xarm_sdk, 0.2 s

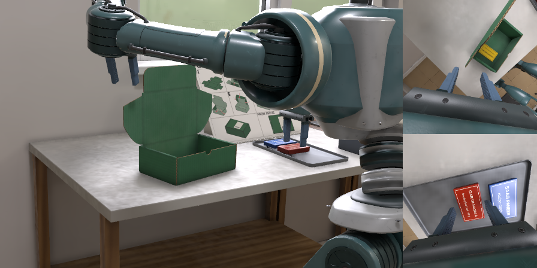R 453 -396 40, -1 0 -100, 98 -18 -1, 66. L 574 177 264, 11 -28 -95, -92 -40 1, 50. Base. Camera -579 1004 465, 70 -67 -23, -69 -73 3
right.set_servo_cartesian([452.8, -395.7, 39.6, -179.6, 0.1, 79.7])
right.set_gripper_position(509)
left.set_servo_cartesian([574.1, 177.0, 263.7, 179.4, -17.7, -66.5])
left.set_gripper_position(384)
base.move(0.0, 0.0, 0.0)

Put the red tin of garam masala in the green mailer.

right.set_servo_cartesian([452.8, -395.7, 23.6, -179.8, 0.1, 79.7])
left.set_servo_cartesian([573.9, 177.2, 263.8, 179.4, -17.7, -66.5])
